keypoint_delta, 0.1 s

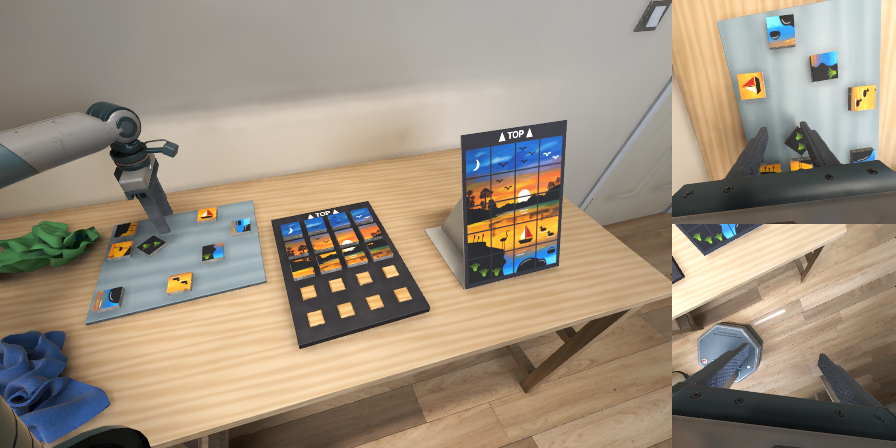R 538 338 100, 0 100 0, 96 0 -29, 128. L -434 540 574, 0 100 0, 28 0 -96, 60. Base. Head 17 44. Camera 612, 0 70 72, 100 0 0

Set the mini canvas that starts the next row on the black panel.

R500500500 L428504507498501502498500502 B500500500
